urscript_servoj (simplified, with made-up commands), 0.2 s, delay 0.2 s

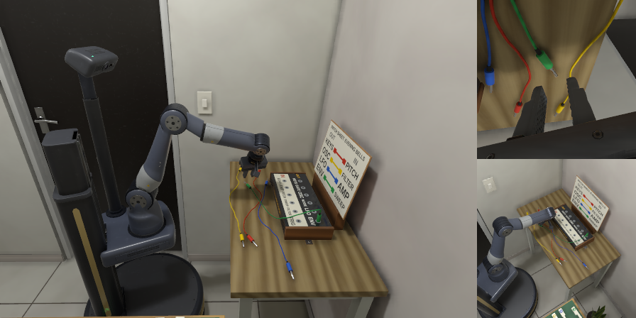R joints 22 31 71 27 87 -109, 520 -77 84, 4 46 -88, -99 11 0, 27. Torso joints 319. Base. Camera 19 -983 696, 39 80 -46, 90 -43 3
servoj([0.3820, 0.5421, 1.2403, 0.4654, 1.5130, -1.9098])
rq_move(193)
set_torso([0.319])
set_base([0.000, 0.000, 0.0000])

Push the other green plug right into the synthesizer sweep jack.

servoj([0.3713, 0.6609, 1.1827, 0.4410, 1.5171, -2.0540])
